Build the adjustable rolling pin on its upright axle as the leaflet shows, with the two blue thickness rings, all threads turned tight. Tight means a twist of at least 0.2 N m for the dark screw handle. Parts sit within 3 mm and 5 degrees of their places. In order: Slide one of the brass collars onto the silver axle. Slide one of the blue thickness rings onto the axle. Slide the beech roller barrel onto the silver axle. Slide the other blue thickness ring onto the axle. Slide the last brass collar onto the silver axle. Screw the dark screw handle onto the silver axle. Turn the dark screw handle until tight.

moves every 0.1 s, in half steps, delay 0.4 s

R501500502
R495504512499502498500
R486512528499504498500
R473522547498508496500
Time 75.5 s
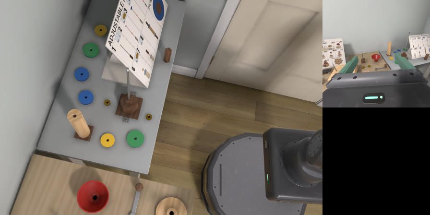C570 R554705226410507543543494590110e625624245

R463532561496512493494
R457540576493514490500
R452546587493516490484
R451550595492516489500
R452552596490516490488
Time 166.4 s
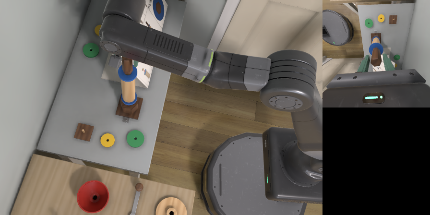C570 R489694353500600500400500494039e574637316

R502498499502396499500
R502500499500394500500
R504498498500394500500
R504498498500396500500
R502498499500396500500
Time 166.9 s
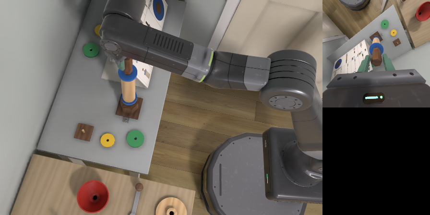C570 R489694353500600500452500412039e574637316

R502498499500394500500
R502498499501394502500
R502498499501396502500
R504498498502396499500
R502498499502396499500
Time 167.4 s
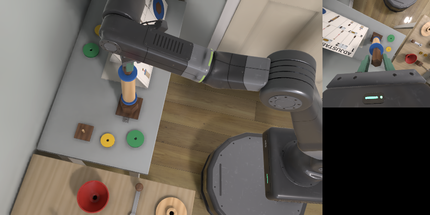C570 R489694353500600500549500413039e574637316

R502498499500396500500
R502498499500394500500
R502498499500402500494
R504500498500440500500
R504500498
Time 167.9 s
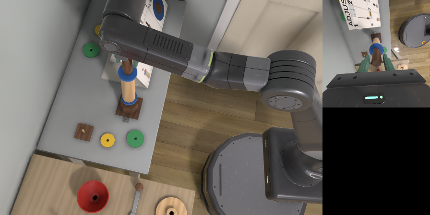C570 R489694353500600500600500494039e574637316

R502498499501498502500
R502498499501500502494
R502498499500500500494
R501498497500500500494
hold
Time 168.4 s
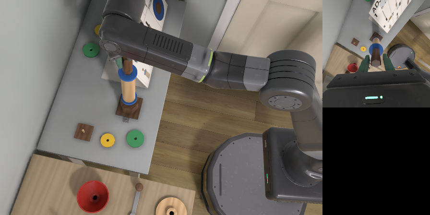C570 R489694353500600500587500549033e574637316

R504498498500500500494
hold
R502498499500508500494
R502498499500544500500
R502498499500582500500
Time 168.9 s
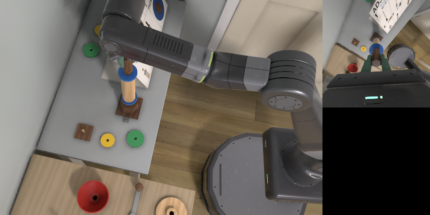C570 R489694353500600500587500549025e574637315

R504498498498600501500
R502498499498602501500
R502498499500602500500
R501498497500604500500
R502498499499604503500
